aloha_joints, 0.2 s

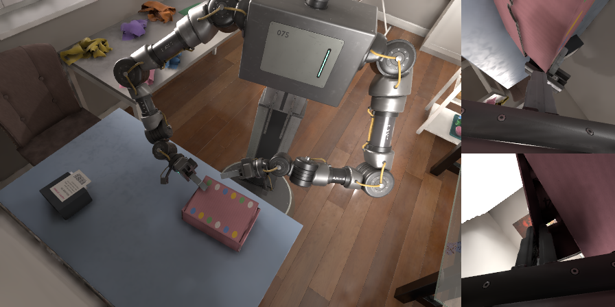R joints 39 51 -104 91 29 29 -21, 437 -171 111, 38 92 -10, -34 3 -94, 5. L joints 33 20 -77 108 -19 -31 -12, 380 -115 139, 24 -83 -50, 67 -23 71, 0. Torso joints 852. Base. Camera 935 3 1016, -60 -12 -79, -32 94 10
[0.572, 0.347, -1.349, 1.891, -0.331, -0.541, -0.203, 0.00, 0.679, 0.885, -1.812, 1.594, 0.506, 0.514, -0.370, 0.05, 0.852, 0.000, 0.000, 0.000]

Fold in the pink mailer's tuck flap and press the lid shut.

[0.648, 0.383, -1.304, 1.864, -0.417, -0.464, -0.120, 0.00, 0.677, 0.882, -1.810, 1.588, 0.508, 0.521, -0.369, 0.01, 0.852, 0.000, 0.000, 0.000]
